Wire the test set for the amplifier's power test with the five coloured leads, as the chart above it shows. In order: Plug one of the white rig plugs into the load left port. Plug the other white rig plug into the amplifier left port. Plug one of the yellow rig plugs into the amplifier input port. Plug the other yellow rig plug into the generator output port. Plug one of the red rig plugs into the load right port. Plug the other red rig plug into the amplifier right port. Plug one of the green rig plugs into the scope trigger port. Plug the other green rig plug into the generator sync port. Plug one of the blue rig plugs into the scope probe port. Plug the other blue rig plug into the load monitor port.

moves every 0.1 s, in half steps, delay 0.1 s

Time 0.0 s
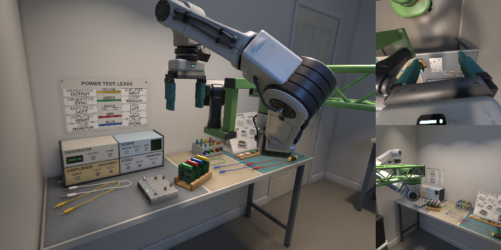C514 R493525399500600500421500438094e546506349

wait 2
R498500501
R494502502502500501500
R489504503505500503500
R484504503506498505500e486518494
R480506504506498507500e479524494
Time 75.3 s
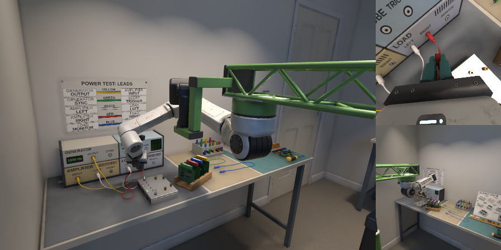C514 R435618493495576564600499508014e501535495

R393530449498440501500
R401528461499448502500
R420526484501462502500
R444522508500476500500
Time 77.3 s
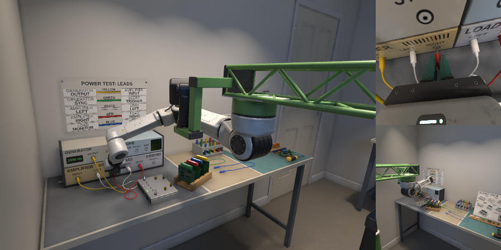C514 R402627492467577554585499553014e490545489

R484498532
R482498537502500501500
R486496531
R492496521
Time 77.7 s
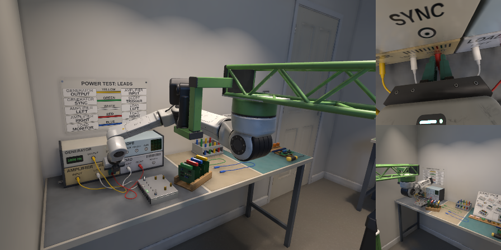C514 R400627496467578553584500554014e490546489

hold
hold
R497498509
R499498502506500505510
R501498502
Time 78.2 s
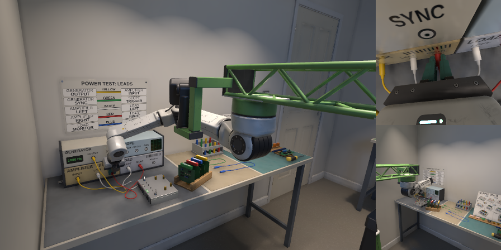C514 R400627496467578553584500554014e490546489

R501498502
R501498502502502501500
hold
hold
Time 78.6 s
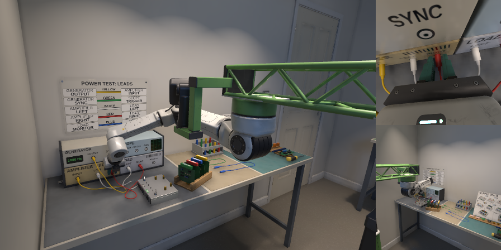C514 R400627496466577554585500553024e490546489

R500500500
hold
hold
R504490493500500500512
R511478486
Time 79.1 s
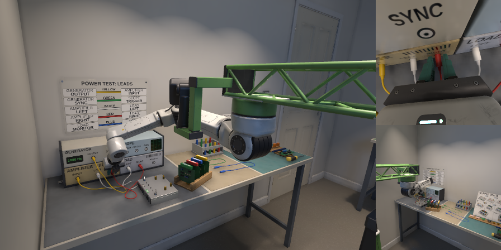C514 R400627496466577554585500553024e490546489

R520458482498496499500
R531444484494494495500
R546428501488488493500
R558420518482480489500
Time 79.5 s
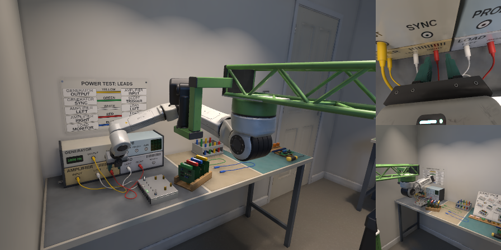C514 R405618493466579551583500556036e494540491

R568412532478474488500
R570412538477472486500
R573414543478470484500
R578422543478468484500
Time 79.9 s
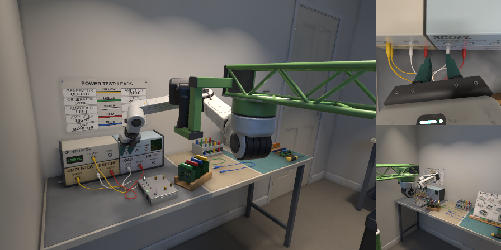C514 R419600500466589532571502570036e515530500

R585442547481466485500
R593468552483464484500
R597500552486460488500
R602524553489460491500
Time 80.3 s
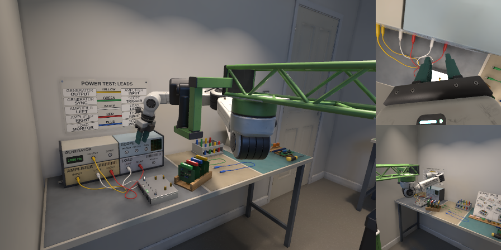C514 R438589510471595512551504586036e535529505

R602544553494462495500
R599550552497462503500
R600552549498462509500
R598548550500464515500
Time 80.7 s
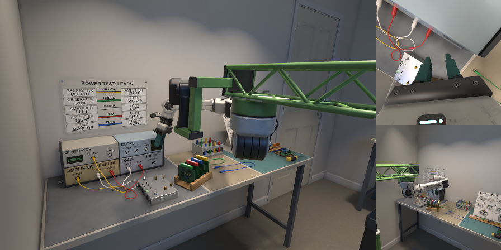C514 R459599522471596500525508596036e555540509

R598546548500464521500
R599544545497464526500
R601542538495466531500
R600542528494466535500
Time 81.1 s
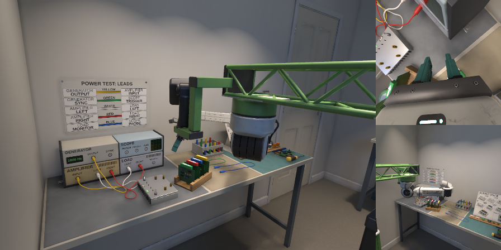C514 R480608532456589489498511599036e579557505

R599546518493468538500
R593550510491470538500
R572550503490476530500
R548548498493484519500
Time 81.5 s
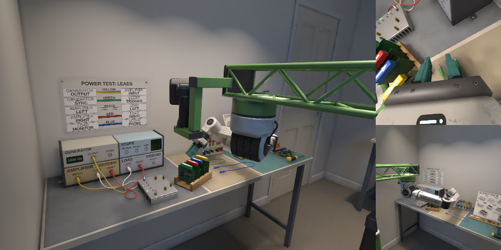C514 R501618536438573472472513595036e594579494

R524536497497492509500
R510524497
R501516498
R500510500
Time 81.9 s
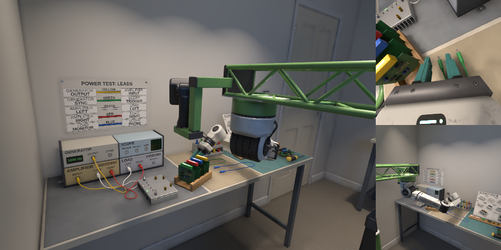C514 R506625535435568466466514593036e596587490

R500504500
hold
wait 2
R500510500500498500488
R502522499
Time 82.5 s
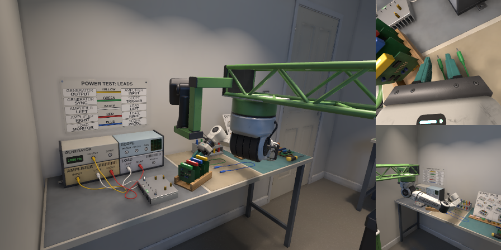C514 R506626535435569467467514593036e595588490

R504530499499498498500
R504532499
R501528498500498500500
R501520498
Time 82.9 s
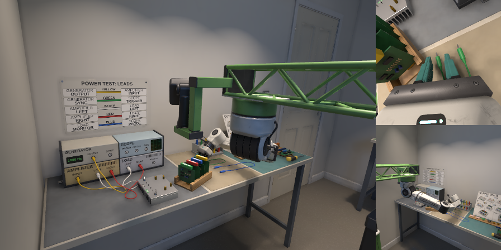C514 R506632535436569466465514593027e594590490

hold
hold
R500500500500500500476
hold
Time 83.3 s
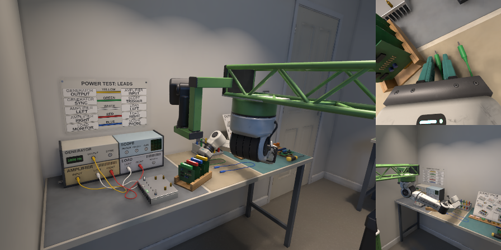C514 R506635535436569465465514593023e594591489

hold
hold
hold
hold
R499488498
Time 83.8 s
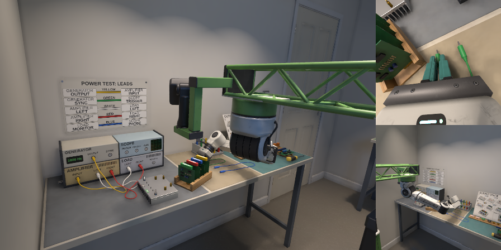C514 R506635535436569465465514593011e594591489

R498472499501502498500
R492448500504506493500
R482430501506512486500
R465420500509522474500
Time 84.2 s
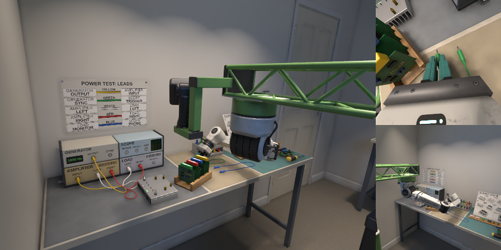C514 R505627535438572469468514594011e595588490

R450418500512532463500
R434418497511540459500
R424422491507544462500
R414430478505548467500
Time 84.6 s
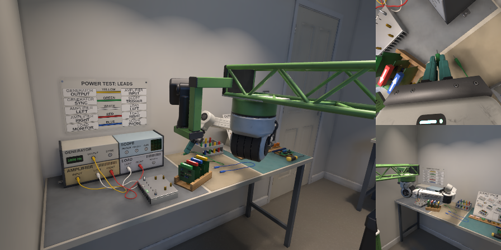C514 R493610534454588488495511599011e593566498

R407442463503550474500
R401458448502552487500
R401470440506554498500
R400484438511556509500
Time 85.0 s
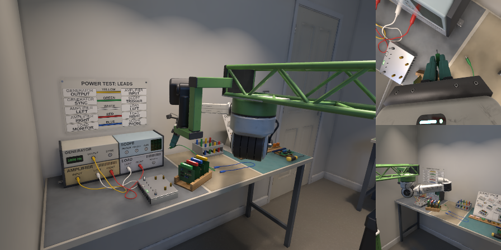C514 R473599525467594505533506594011e576544505

R402494438515554516500
R409504440519550521500e414470507
R418508443524546524500e414516513
R422512448528544525500e397534512
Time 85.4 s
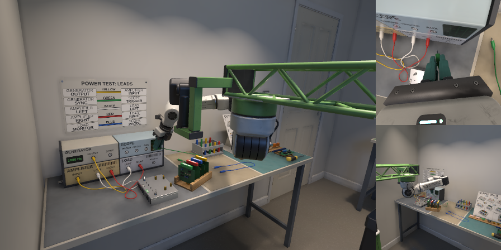C514 R453599512462587530565502576011e558532507

R422512457533544526500e371524501
R432514475529534520500
R447514497520522513500
R465514515510512505500
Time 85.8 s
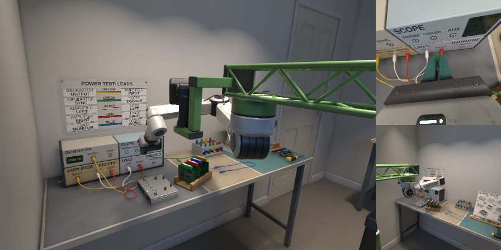C514 R438602505460572557582500557011e535538507

R479510519505506503500
R491504517
R495502512500500500500
R498500507
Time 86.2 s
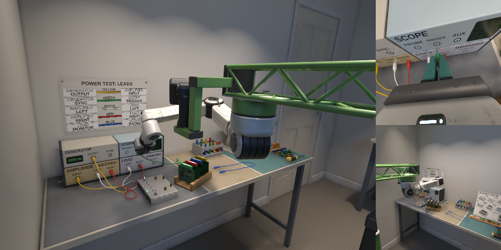C514 R433604508462569561585500553011e528540507

hold
R500500500
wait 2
R499498504
R497498511
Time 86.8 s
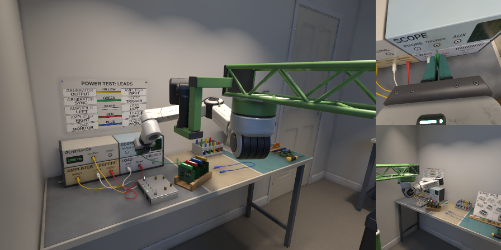C514 R433604509462569561585500553011e528541507

R494498516
R492498515
R491498517
R489498520
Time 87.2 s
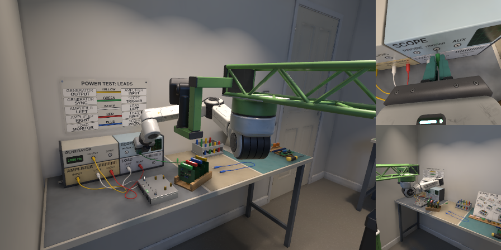C514 R432603512462569561585500553011e528541507

R489498524
R489498526
R490498524
R494496521
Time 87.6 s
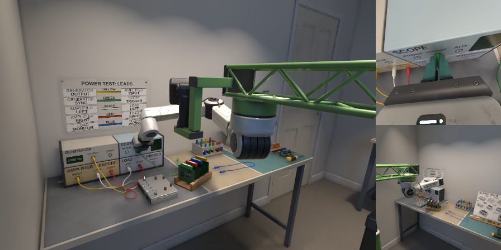C514 R430603514462571560584500554011e528542507

R494496521
hold
hold
R496498514
R497498505507502502510
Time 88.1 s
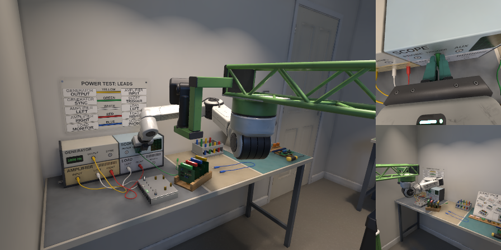C514 R430603514462571559584500554011e528542507

R501500502
R501500502
hold
hold
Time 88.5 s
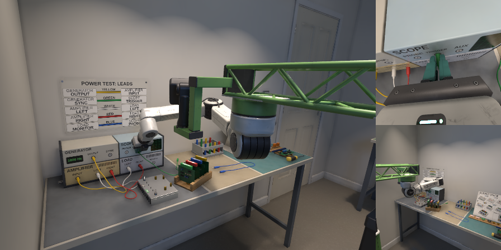C514 R430604514462570561585500553011e528542507

hold
hold
hold
hold
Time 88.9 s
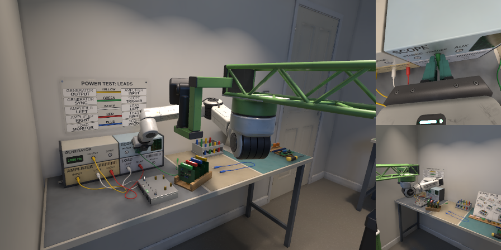C514 R430604514462570561585499553017e527542507

hold
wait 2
R504490493500500500515
R510478484
R525468478498502501500
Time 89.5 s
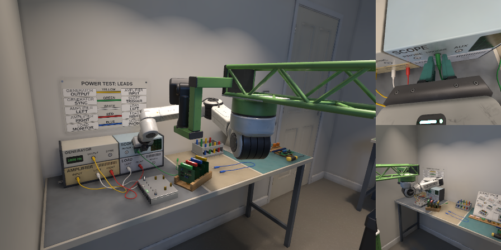C514 R430603514462569561585499553021e528541507

R545466476498506501500e529466500
R575478484498510499500
R599496497498516499500
R613514514498520499500
